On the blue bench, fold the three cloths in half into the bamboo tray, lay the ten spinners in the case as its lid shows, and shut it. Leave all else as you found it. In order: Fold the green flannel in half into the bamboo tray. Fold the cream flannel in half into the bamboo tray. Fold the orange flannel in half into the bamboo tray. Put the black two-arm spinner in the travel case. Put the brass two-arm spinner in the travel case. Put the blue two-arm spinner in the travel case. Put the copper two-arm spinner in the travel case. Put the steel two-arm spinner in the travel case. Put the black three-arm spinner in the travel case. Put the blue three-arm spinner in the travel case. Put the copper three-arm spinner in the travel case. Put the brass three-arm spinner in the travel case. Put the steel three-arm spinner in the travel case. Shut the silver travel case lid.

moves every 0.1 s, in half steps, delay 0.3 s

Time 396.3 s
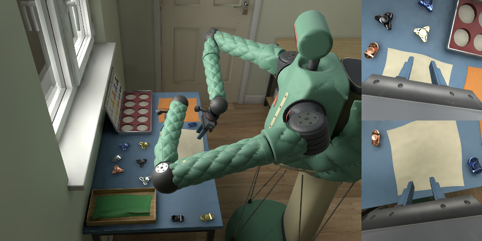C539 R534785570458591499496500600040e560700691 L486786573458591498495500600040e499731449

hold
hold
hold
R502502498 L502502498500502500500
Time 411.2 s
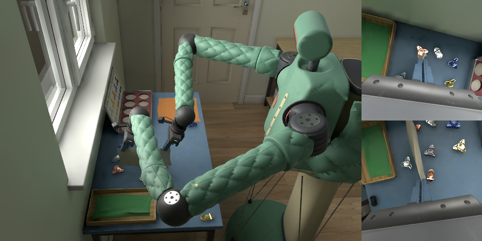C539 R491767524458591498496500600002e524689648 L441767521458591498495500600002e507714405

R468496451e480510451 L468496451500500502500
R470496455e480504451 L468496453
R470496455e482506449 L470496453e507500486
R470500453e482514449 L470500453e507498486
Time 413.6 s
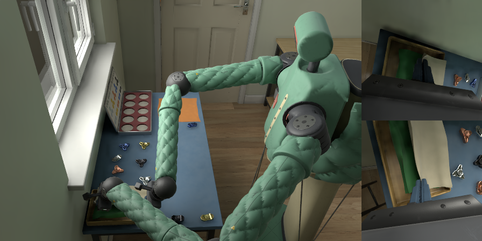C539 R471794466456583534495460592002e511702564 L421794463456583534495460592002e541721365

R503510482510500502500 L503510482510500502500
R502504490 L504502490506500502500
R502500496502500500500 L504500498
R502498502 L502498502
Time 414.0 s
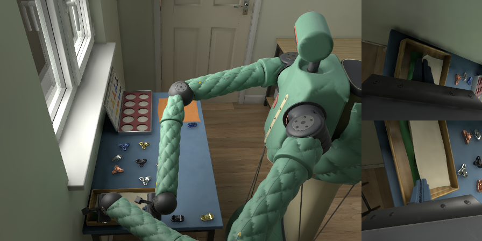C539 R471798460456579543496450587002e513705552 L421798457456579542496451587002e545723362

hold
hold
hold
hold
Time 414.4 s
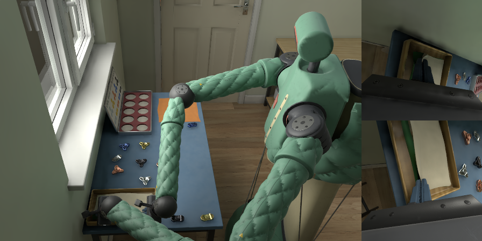C539 R471799459456578544496450586002e514705551 L421798457455578543496450587002e546723361

R502496502
R502496504 L504494504
hold
R502496504
hold
R502496502
R502496502500500500514 L502496504500500500514
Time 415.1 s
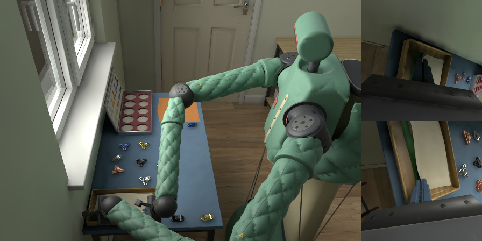C539 R471799459456578544496450586002e514705551 L422798457455578543496450587002e546723361

hold
L502496502
hold
hold
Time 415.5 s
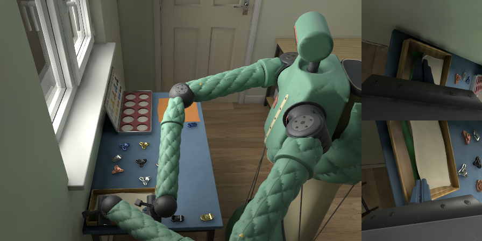C539 R471799460456578544496450586012e514705551 L422798457455578543496450587002e546723362

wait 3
R502494498 L502494500
R502488494 L504490496500502500500
R504482488e507498478 L504484490
R505478484498500500500 L503478486498500500500
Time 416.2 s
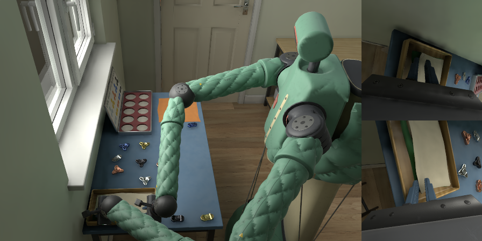C539 R471799459456578544496450586016e514705551 L422798457455578543496450586016e546723361

R505472482496500500500 L505474484496500500500
R505472484494500500500 L505472486494500498500
R506470488492500500500 L508470488492500498500
R508472492490500500503 L508470492492500500503
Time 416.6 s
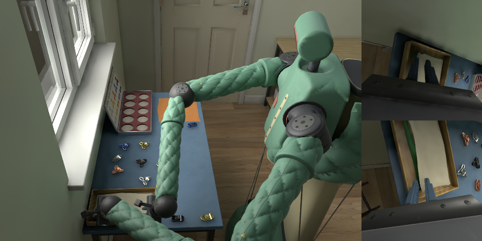C539 R472795456456579543496451587016e514703549 L422795454456579543496451587016e547721360

R510474502488500500500 L510472500490500500500
R512474508488500500506 L510472510488500500504
R511474516488500498500 L513474516486500499500
R513474518486500499503e491496534 L513476518486500499500
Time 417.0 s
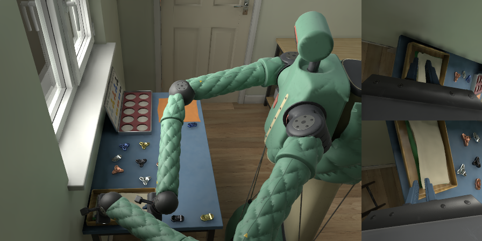C539 R473790454456581538496456590019e513701551 L423790451456581538496455589019e548719359

R513474518486500501500e491494534 L513474518486500499500e480492513
R513474516486500501503e493498534 L513474518486500499506e480490513
R513474516486500499500e495500534 L513470518486500501500e479490515
R515476517486500499503 L515476515486500499500
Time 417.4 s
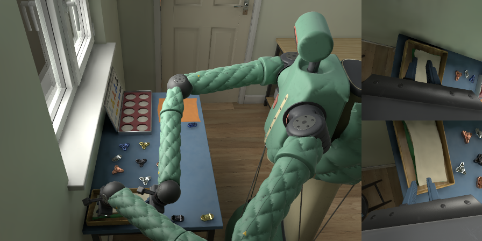C539 R475785457456585530496465594025e511699559 L425785454457585530496465593023e547717359

R513474518486500499500 L513472516486500499500
R513476518486500499503 L513474518486500501505
R513476516486500499500 L513476518486500501500
R513476516488500500500 L513476516488500498500
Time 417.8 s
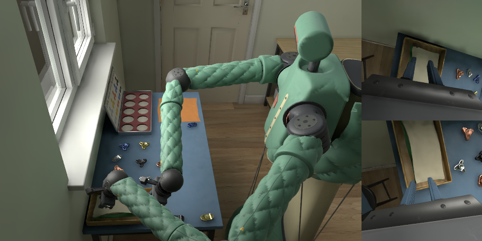C539 R478779460456588519495476597031e509696572 L428779458457588520496476597029e543713361

R508480512492500500500 L510480512490500498500
R506488506494500500500 L506488508494500500500
R504492504 L504492504496500500500
R502496504
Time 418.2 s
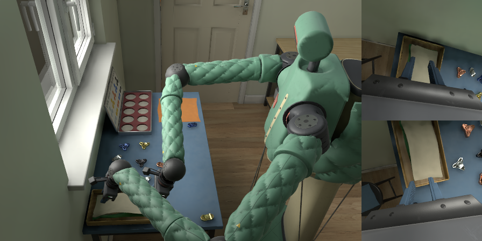C539 R480775463457589512495485599034e509696580 L430775461457590512496484599034e540712363

hold
hold
R506496512 L506496512
R511496524 L511496524
R516498541498500500500e499500534 L518498541498500500500
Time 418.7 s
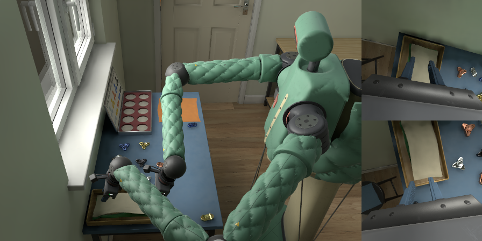C539 R480775464457590510495486599034e509696581 L430775461457590511496486599034e539711363

R524498557498500498503 L522498559498500500503
R529498575498500498500 L529498575496500500500e463512537
R533498583496500500500 L533498585e460508542
R535500589496500500500 L535498591496500500500
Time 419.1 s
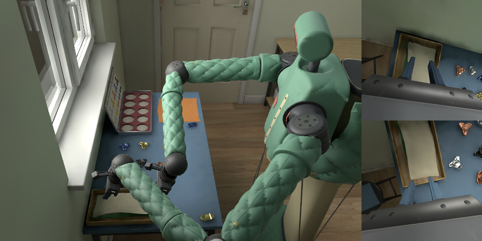C539 R482775468457590510495487599034e508695586 L432775466457590510496487599034e538713365

R535500587 L535500587
R533500585498502498500e513502582 L533500585496500500500
R535500587496502498500e517500585 L535500587e456520558
R535500587e521502587 L535498587496500500500e456514562
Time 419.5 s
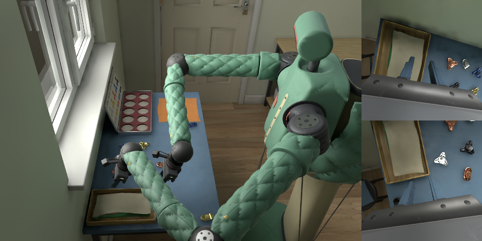C539 R488775485457590508495489599037e510695604 L438775483457590508496489599037e530714373

R535498587496500500500e525502587 L533496589496500500500e456516566
R535502589e529506589 L537502591e457524570
R533500589498500500500e533502589 L535498587496500500500e457518572
R533500585498500498500e535500587 L533498585e461516570
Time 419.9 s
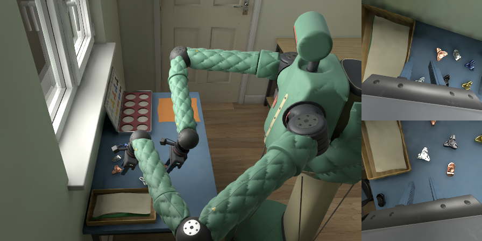C539 R496775506457590505495492600037e515694627 L446775504457590505496492600037e519719387

R535500587496500498500e541502591 L535500587496500500503e461518576
R535498585e545502588 L533498585e463518579
R535500589498500500503e551500590 L535498589496500500500e463518583
R533500587496500500500e555500588 L535500587e467516583
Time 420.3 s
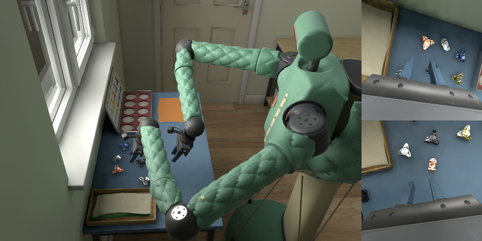C539 R502776523458591503495494600037e521693642 L453776520457590504496494600037e513721398

R535500587e563500592 L535500589496500500500e467514587
R535498589498502500500e569500591 L533498589e469512591
R533500587498502498500e571498585 L531498587498500500500
R529500587498500498500e579498585 L529500587498500500500
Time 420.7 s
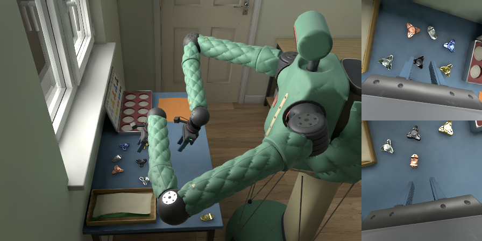C539 R511776544458591500495497600040e535693666 L461777541457590501496497600040e504724419

R523502587498500500500e585494587 L525500589498500500500
R519502589e589490583 L519500589
R515504591e593494577 L515504589
R511504590e595494573 L513506590
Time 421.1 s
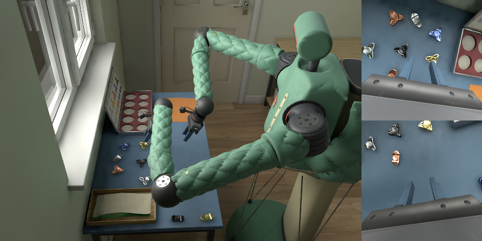C539 R516777560458591499496499600040e548692681 L466777558457590499495499600040e500726433

R509504590e599492568 L511502592500500500500
R509502588500500500500e600494560 L509500588
R509504590e604496556 L509502590
R509504590e604496550 L509504588
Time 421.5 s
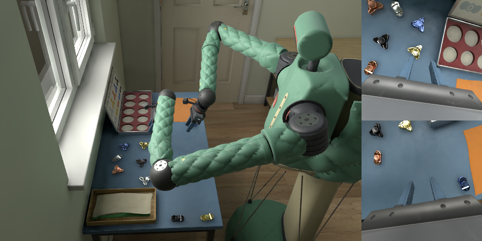C539 R520778582458591498496500600040e573690701 L470779580458591498495500600040e497728458

R509502592e606496544 L509502590
R511504588e604496540 L511502588
R511504588 L513504590
R515506587 L515504587
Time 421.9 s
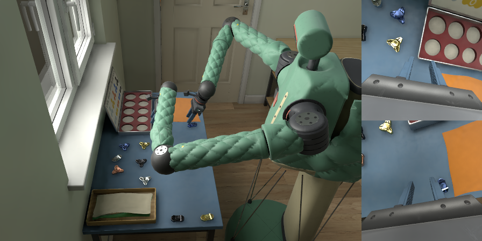C539 R521779600458591498496500600040e592689710 L472780598458591498495500600040e497728473

R519506587 L517506587
R521506585 L521506587e526502597
R523508587 L525508589e530498599
R525508587 L525506585e534500597
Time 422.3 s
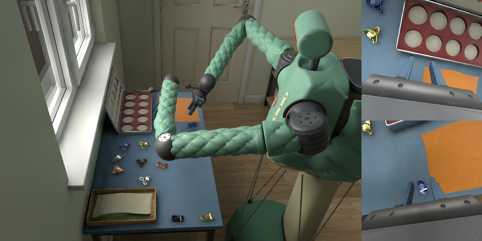C539 R524781622458591498496500600040e621689719 L475781620458591498495500600040e501730497

R525508587 L525508585e540502599
R523508577 L523506577
R518506565 L518504565
R514504544 L514504544
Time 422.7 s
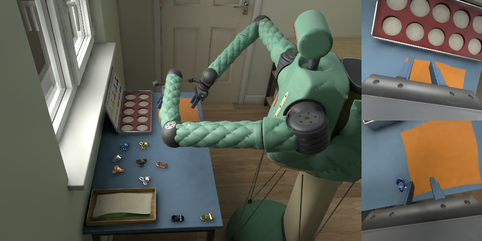C539 R529783639458591498496500600040e639690720 L479784637458591498495500600040e506729511

R509500528 L509502526
R504498512 L504498510
L502496500
L502496498
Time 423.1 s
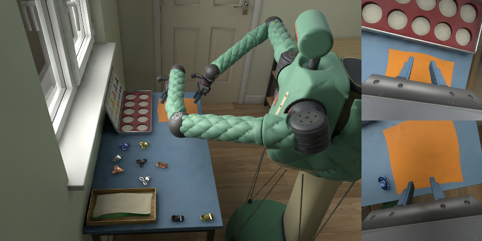C539 R533785654458591498495500600040e654691720 L483786651458591498495500600040e512729525

hold
hold
hold
R500496496 L500496496
R500496494 L500496494
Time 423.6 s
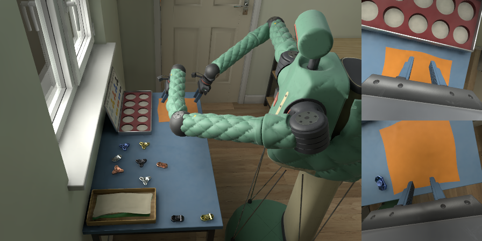C539 R533786655458591498496500600040e656691720 L483786653457590498495500600040e513730527

R500496494
hold
hold
R502504498 L502502498
R502510498 L502510498
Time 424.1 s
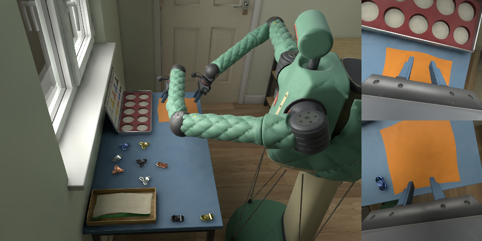C539 R533785655458591498496500600040e655691720 L483786653457590498495500600040e513730527

R500522500 L500522498
R500532500 L500530500e515512517
R500540500 L502540500e515512519
R502544502 L502542502e519520521
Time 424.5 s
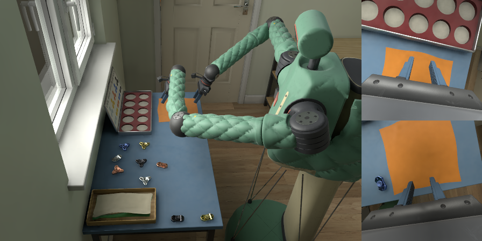C539 R533787655458591498496500600040e654691720 L483787653457590498495500600040e513730527

R502542502 L502540500e521524521
R500536500 L502536500
R502526500 L502524500
R502514498 L502512500
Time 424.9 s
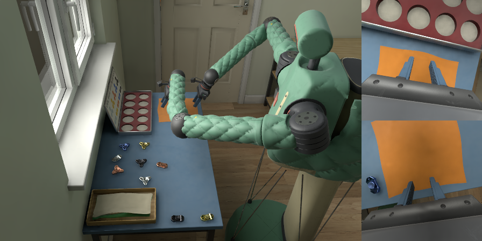C539 R533797656458591498496500600040e649692720 L483797653457590498495500600040e516735528

hold
R502498498 L502498498
hold
hold
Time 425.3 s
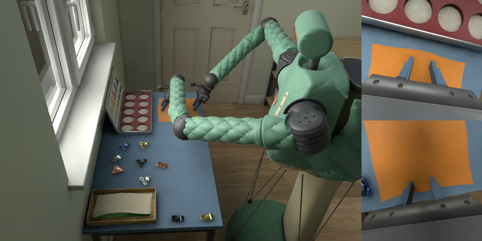C539 R532802656458591498496500600040e647693720 L483802654457590498495500600040e517737529

hold
R500498498 L502498498
R500500498 L500500498
R500502498 L498502498
R500502498 L500502498
R500500498 L500502498
